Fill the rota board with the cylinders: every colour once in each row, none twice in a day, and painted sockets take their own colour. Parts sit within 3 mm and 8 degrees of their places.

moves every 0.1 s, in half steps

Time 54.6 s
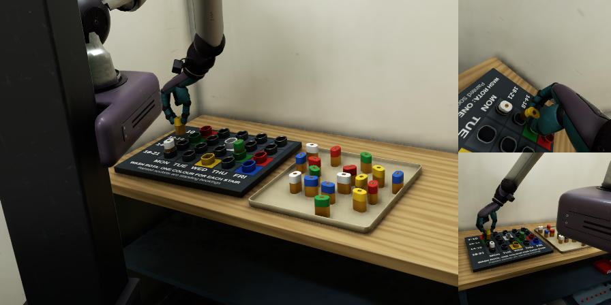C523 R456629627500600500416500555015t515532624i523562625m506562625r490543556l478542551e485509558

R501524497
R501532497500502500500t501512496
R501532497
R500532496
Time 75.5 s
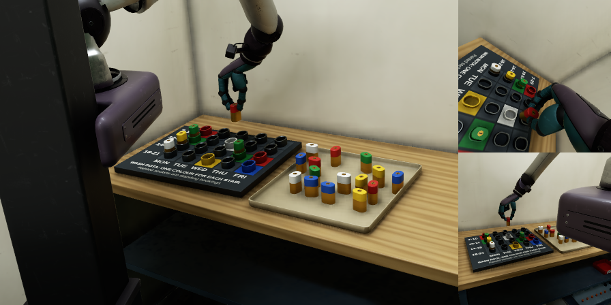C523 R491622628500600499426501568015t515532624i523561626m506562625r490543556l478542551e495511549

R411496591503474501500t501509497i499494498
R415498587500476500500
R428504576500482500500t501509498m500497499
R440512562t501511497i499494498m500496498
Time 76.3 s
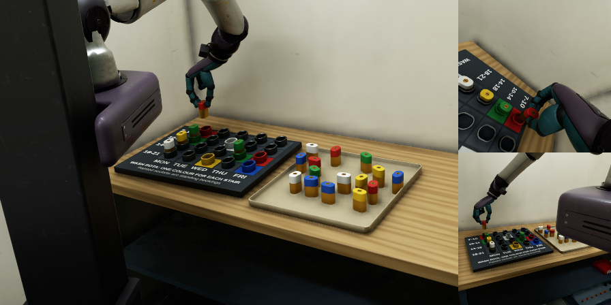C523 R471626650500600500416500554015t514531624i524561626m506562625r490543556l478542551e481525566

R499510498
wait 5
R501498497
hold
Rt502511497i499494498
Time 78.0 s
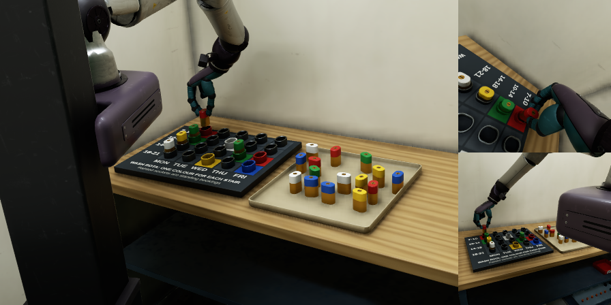C523 R471633650500600499419500558015t515531624i524561626m507562625r490543556l478542551e481530566

R499528498
R498528497
R501526497
hold
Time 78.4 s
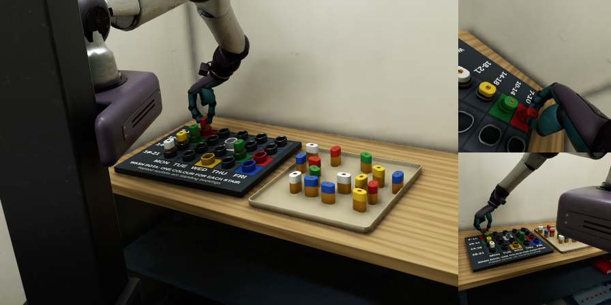C523 R471638650500600499419500558015t515531624i524561626m507562625r490543556l478542551e481534567

R501508497
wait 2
R499502498t501509497i499495498m500497499
R499500498t500503500i500498500m500499500
R498496497t500499500i500501500m500501500
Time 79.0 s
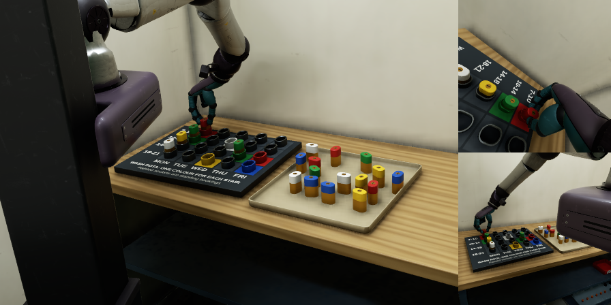C523 R471639650500600500419500558016t515531624i524561625m507562625r490543556l478542551e481535567

R500490496t500497500i500503500m500503500
R500472496t500495500i500505500m500505500e497474499
R505454492502502499500t501495500i500507500m500506500r500500503l501498502e502456496
R519442474502510499500t501497500i500505500m500503501r500499504l501497503
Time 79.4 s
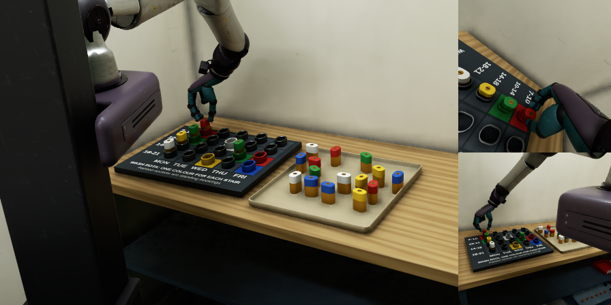C523 R471635650500600500419500558025t515526624i524566626m507567625r490542556l478541551e481531567

R537442450500522500500i500502500r500498507l501498505
R556456424501534502500r500499504
R569472407501540502500r500500504l500500502
R576488400500544500500m500501500r500500502l500500502
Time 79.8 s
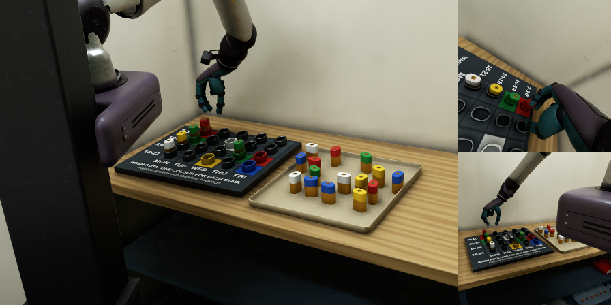C523 R480628639500600500430500572028t515525624i524568626m507568626r490541562l479539556e490516557

R577494397500544500500r500500502
R577498397498546501500r500500502l500500502
R577498397498546501500
R577498397500546500500r500499501l500500502
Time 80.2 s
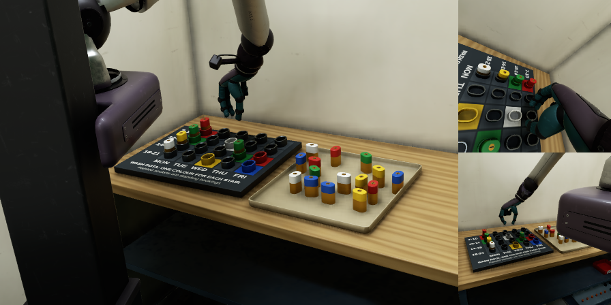C523 R494627621500600500452500588029t515525624i524568626m507569626r490541565l478539558e500508542

R577500397500544500500r500499501
R577498397500544500500
R577500397499546498500
R575498398499546498500
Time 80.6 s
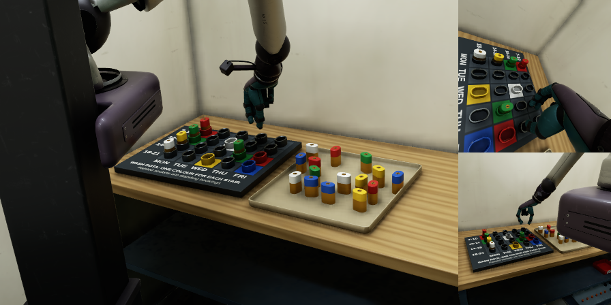C523 R508627604500600500478500598029t515525624i524568626m507569626r490540566l478539560e509505524

R575498398500546500500
R576498400500544500500
R577500397500546500500
R577500397500546500500
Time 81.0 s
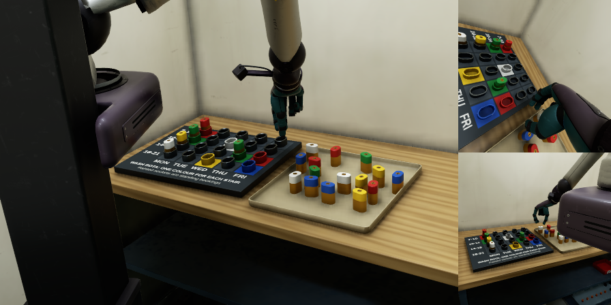C523 R522627586500600500506500600029t515525624i524568626m507569626r490540566l478539560e513505506

R575500398500546500500
R575498398500544500500
R575498398500544500500
R575500401500544500500
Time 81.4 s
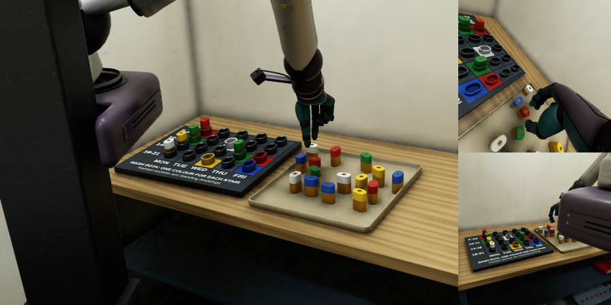C523 R535627568500600500533500594029t515525624i524568626m507569626r490540566l478539560e515506489

R571504403499542498500
R561514417499534498500e498518440
R548524434500524500500e501528450
R530532457e506536468
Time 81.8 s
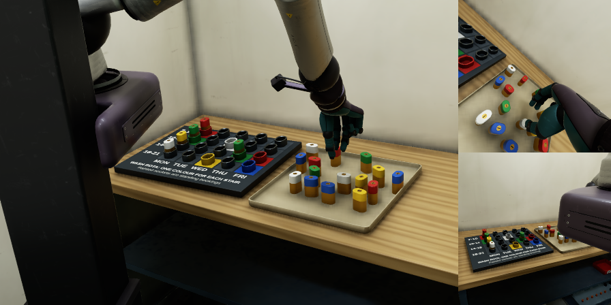C523 R547629554500600500553500585029t515525624i524568626m507569626r490540566l478539560e514509478

R517536475e508538479
R505530490e507532489
R501522497e506524494
Re503514498
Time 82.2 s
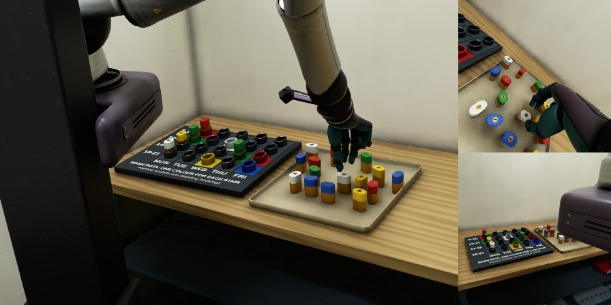C523 R550635551500600500554500584029t515525624i524568626m507569626r490540566l478539560e515514475

R497504499
hold
hold
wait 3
R497500502
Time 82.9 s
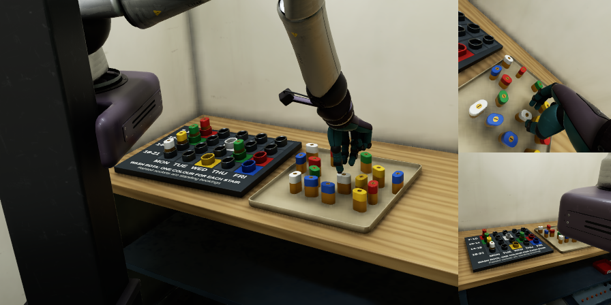C523 R549635550500600500554500584029t515525624i524568626m507569626r490540566l478539560e515515474

hold
hold
R497498499
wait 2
R497510499
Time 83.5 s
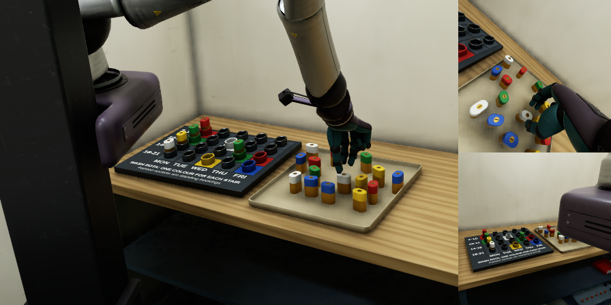C523 R549636551500600500554500584029t515525624i524568626m507569626r490540566l478539560e516515474

R497522499
R497530499
R500530500
R500526500
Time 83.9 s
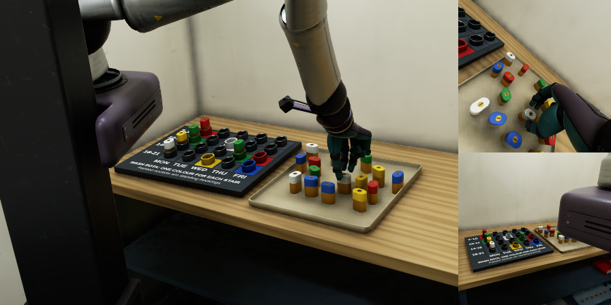C523 R549640551500600500554500584029t515525624i524568626m507569626r490540566l478539560e517520474

R497522499
hold
hold
hold
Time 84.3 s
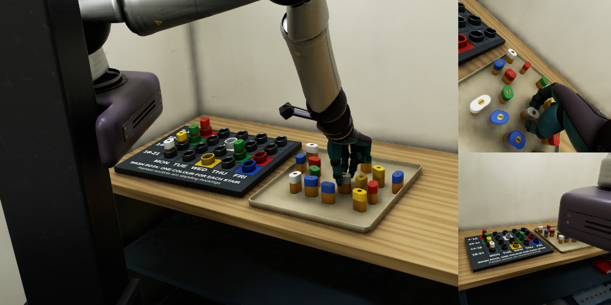C523 R549643551500600500554500584029t515525624i524568626m507569626r490540566l478539560e517523473

hold
Rt500505500i500494500m500494500
hold
Rt500505500i500494500m500494500
Rt500504500i500496500m500496500
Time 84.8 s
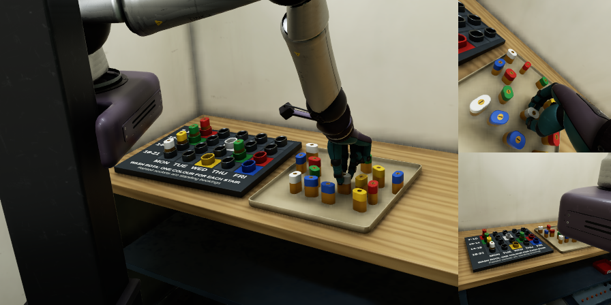C523 R549643551500600500554500584018t515530624i524562626m507563626r490540566l478539560e517523473

Rt500502500i500499500m500499500
Rt500507498i499496498m499496498r500500499l501500499
Rt501514495i499493497m499493496r500500497l501500497
Rt501515495i499492497m499492496
R497486499i499492498r500500497l501500497
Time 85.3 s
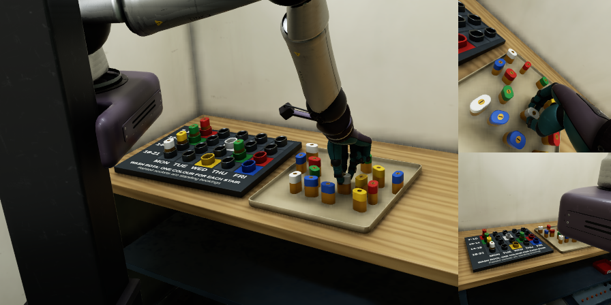C523 R549643551500600500554500584015t515531624i524561625m506561625r490540563l479539557e517523473

R498464501t501516495i498491498m500492497r500500497l501501497
R495436503499502498500t501517495
R490412511500508500500t501516495r500500497l500500498e481412519
R477408524500518500500t501515495i499492497r500500497l500500498e479418516
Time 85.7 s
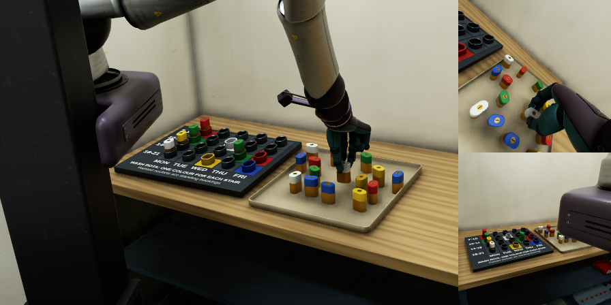C523 R549634551500600500556500583014t515531624i523561626m507561625r491540560l479540554e515514475

R463424542500530500500t501513496i499493497m499493497l500500498e486448516
R448452556498540501500t501512497m499494498r499501498l500501498e499484522
R442472565498546501500i499494498
R438484570500548500500m500494498l500501499
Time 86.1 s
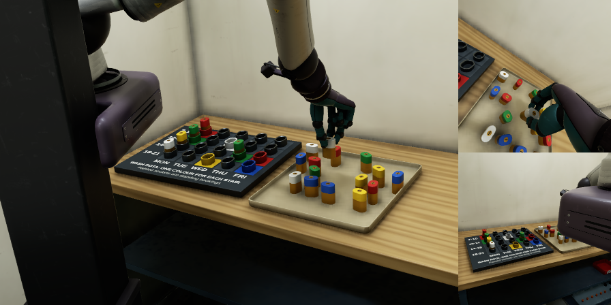C523 R542624560500600500572500569015t515531624i523561625m506561625r490541557l479540552e514508478

R436492571500548500500r500501499l500501499
R436496571500548500500e519538575
R438496570499548498500t501511497m500495498r500501499l500501499e517538586
R436496571499548498500r500502499
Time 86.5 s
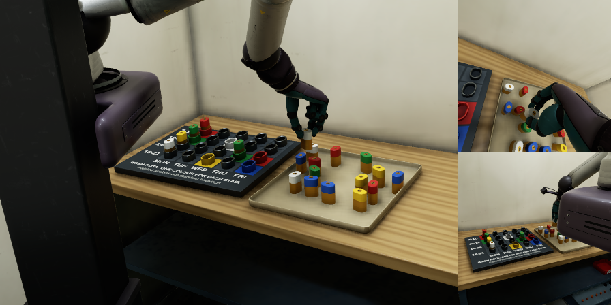C523 R531623573500600500589500545015t515531624i523561625m506561625r490541557l478542551e518515490

R436496571500548500500t501510497i500495499
R438496570500546500500
R438498570500546500500e492538611
R438496570499548498500t501509497i499495498e487542610
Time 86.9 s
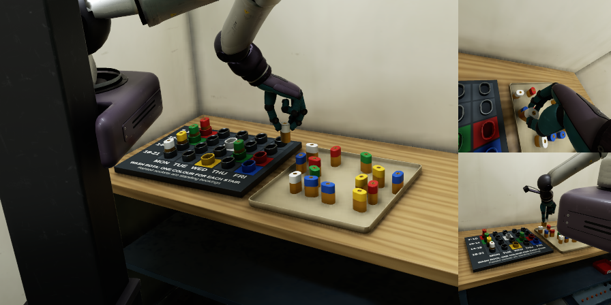C523 R520623585500600500598500518015t515531624i524561626m506561625r490543556l478542551e518520509

R436496571499548498500m500496498
R438496570500548500500
R438496570500546500500t501511497i499495498m500495498
R438496570500546500500t501514496i499493498m499493497
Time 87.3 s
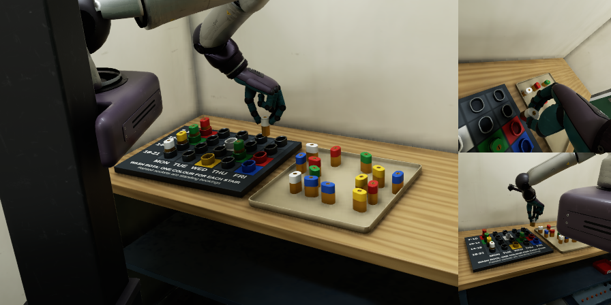C523 R510622598500600500599500489015t515531624i524561625m507561625r490543556l478542551e513527528

R437496568500548500500t501515495
R436496571500548500500t501516495i499492498
R438498570500548500500e441548594
R438502567500542500500
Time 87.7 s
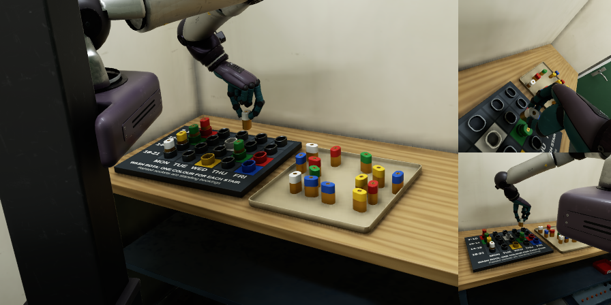C523 R499622611500600500592500461014t515531624i524561625m506561625r490543556l478542551e504534545

R441508563500534500500t502514496
R450516553500524500500
R465524538
R480526520t501513497i498493498m500494498
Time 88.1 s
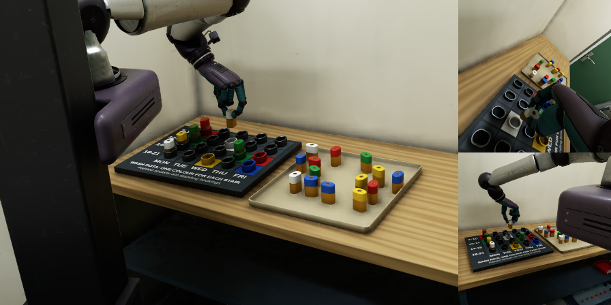C523 R490625621500600499584500446015t515531624i524560625m506561625r490543556l478542551e494540557

R491524508
R498516501
Rt501511497i499494498
Rt501510497m500495498
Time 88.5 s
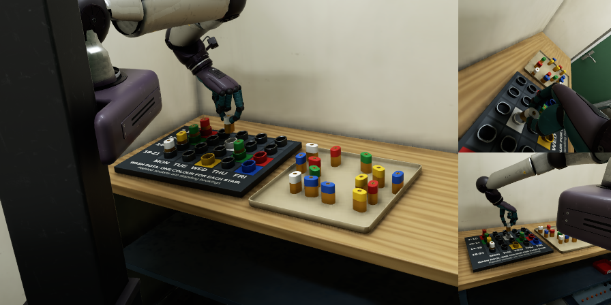C523 R489628622500600500584500446015t515531624i524561626m506561625r490543556l478542551e492543558

Rt501508497i499495498m500496498
Rt501508498
Rt501508498i499496499m500497499
Rt501511497i499495498m500496498
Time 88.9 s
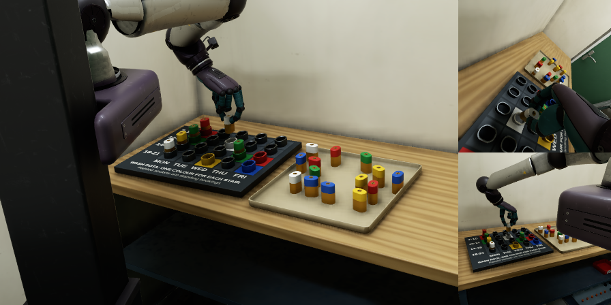C523 R489628622500600500584500446015t515530624i523561625m506561625r490543556l478542551e492543558

Rt501513496i499494498m500495498
R501498497i499493498m500494498
Rt501513496
Ri499492498
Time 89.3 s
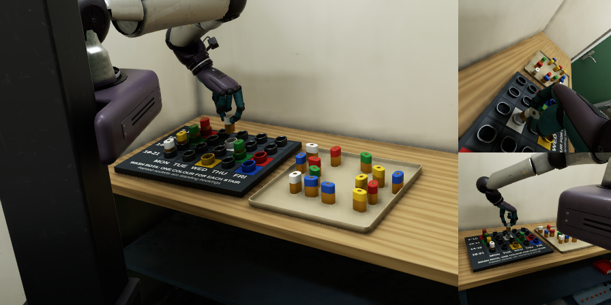C523 R489628622500600500584500446015t515531624i523561625m507561626r490543556l478542551e492543558

hold
hold
R501510497500502500500t501511497i499493498
R501522497500504500500i499494498
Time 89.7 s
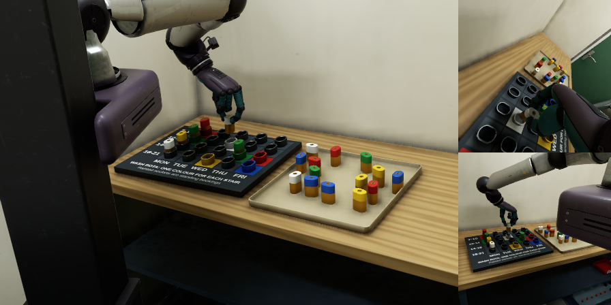C523 R489629622500600500584500446015t515531624i524561626m507561626r490543556l478542551e492543558

R501532497t501510498m500495498
R499534498
R499532498i499495498
R499530498t501509497m499496498
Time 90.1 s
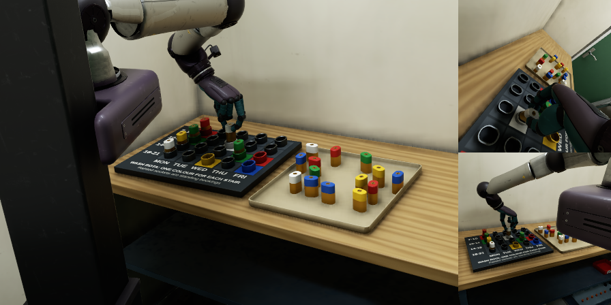C523 R489635622500600500583500444015t515530624i524560625m507561626r490543556l478542551e490547559

R499528498t501508498i499496499
R501526497m500497499
R501518497t501510498i499495499m500496499
Rt501510497
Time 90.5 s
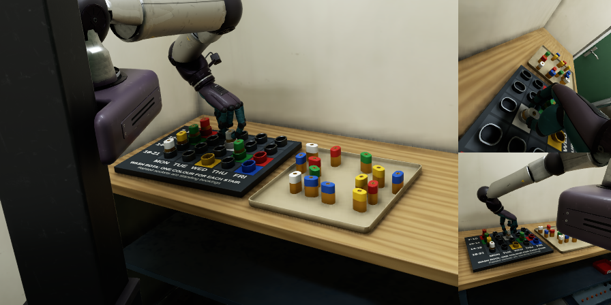C523 R489639622500600500583500445015t515530624i523560626m507561625r490543556l478542551e489549560

hold
Rt501509498
hold
Rt501507499i500497499m500497499
Rt500503500i500499500m500499500
R499500498t500499500i500501500m500501500
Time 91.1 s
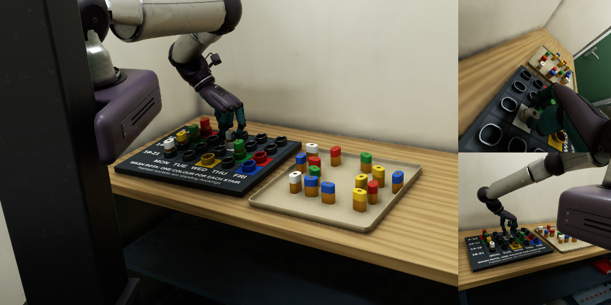C523 R489640622500600500583500445016t515529625i523561626m506561626r490543556l478542551e489549560

R499496498t500497499i500503500m500504500
R501488497t500495499i500505500m500505500
R501470497t500495500i500508500m500507500r500498504l500498504
R506454494t500498501i500505500m500504500r500499504l500499503
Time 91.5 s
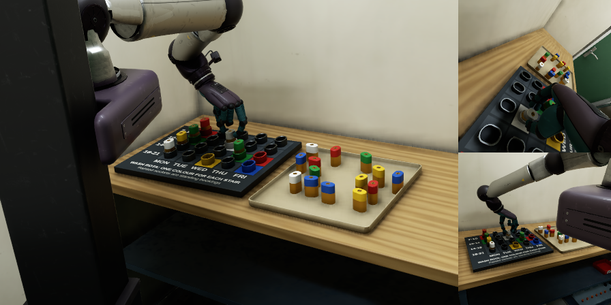C523 R489637622500600500583500445028t515524624i523567626m506567626r490542558l478541553e490548560

R525442484r500498507l501498506
R550440471500502500500t500501500l500500503e543466463
R577454454r500500503l500500503
R599472443500504500500r500500502l500500502
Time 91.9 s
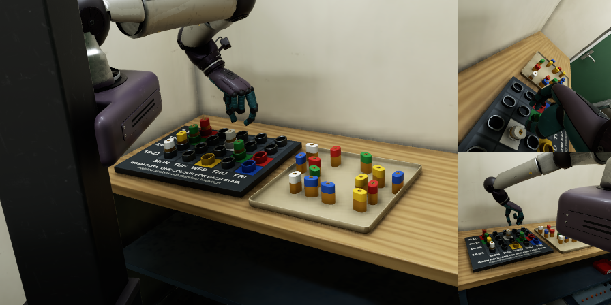C523 R499628617500600500583500444028t515525625i523568626m507568626r490541563l478540557e496542554

R612486437r500500502
R615494435500504500500
R615498435500504500500r500500502l501500501
R615498435e546494433
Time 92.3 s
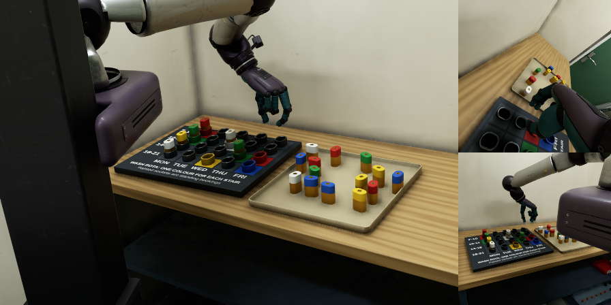C523 R519627606500600500581500442028t515525624i523568626m507568626r490541566l479540559e506538542

R613498436500504500500l500499501
R613498436l500499501
R610500435500504500500
R605506438
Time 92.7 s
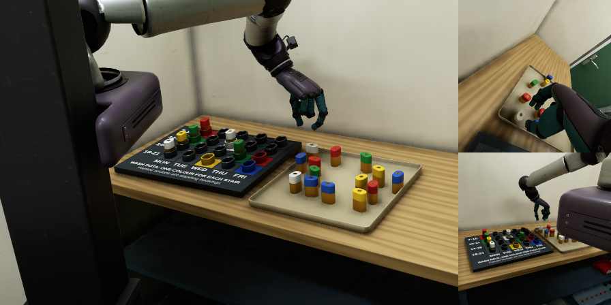C523 R539627595499600500580500440028t515525624i523568626m507568626r490541566l479539560e512537531

R590514448
R569524459501502497500
R542532473
R521534484
